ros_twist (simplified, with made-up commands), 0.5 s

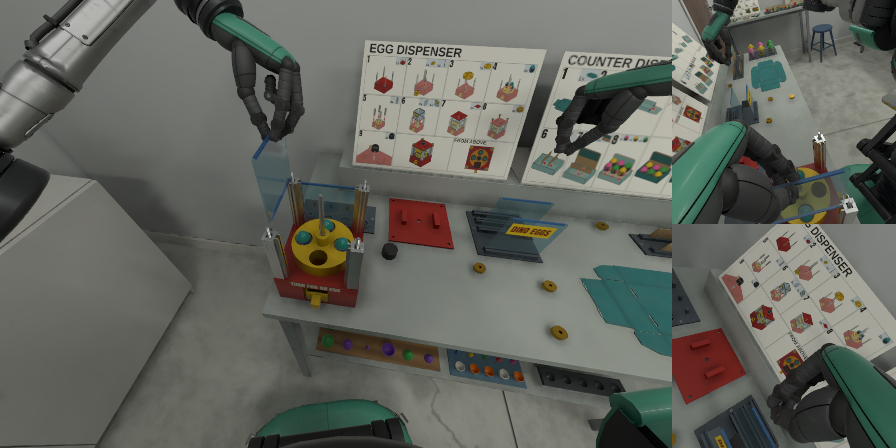R 459 -439 1087, -1 1 -100, 96 26 0, 0, tips 15 43 124, 24 51 126, 7 51 125, -10 41 60, -22 41 55. L 464 44 1131, -43 5 -90, 14 99 -1, 0, tips 15 -39 124, 23 -51 125, 6 -53 124, -10 -43 56, -22 -42 51. Base. Head -6 41. Camera 136 -9 1297, 66 -8 -75, -11 -99 1

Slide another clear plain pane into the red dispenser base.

right_twist: {linear: {x: 0.000, y: 0.000, z: 0.000}, angular: {x: 0.00, y: 0.00, z: 0.00}}
right_gripper: {position: 0.000}
right_thumb: {thumb_x: 0.000, thumb_y: 0.000, thumb_z: 0.000}
right_index: {index_x: 0.000, index_y: 0.000, index_z: 0.000}
right_middle: {middle_x: 0.000, middle_y: 0.000, middle_z: 0.000}
right_ring: {ring_x: 0.000, ring_y: 0.000, ring_z: 0.000}
right_little: {little_x: 0.000, little_y: 0.000, little_z: 0.000}
left_twist: {linear: {x: -0.003, y: 0.000, z: -0.018}, angular: {x: 0.00, y: 0.02, z: 0.00}}
left_gripper: {position: 0.000}
left_thumb: {thumb_x: 0.000, thumb_y: 0.000, thumb_z: 0.000}
left_index: {index_x: 0.000, index_y: 0.000, index_z: 0.000}
left_middle: {middle_x: 0.000, middle_y: 0.000, middle_z: 0.000}
left_ring: {ring_x: 0.000, ring_y: 0.000, ring_z: 0.000}
left_little: {little_x: 0.000, little_y: 0.000, little_z: 0.000}
cmd_vel: {linear: {x: 0.000, y: 0.000}, angular: {z: 0.000}}
head: {pan: 0.00, tilt: 0.00}
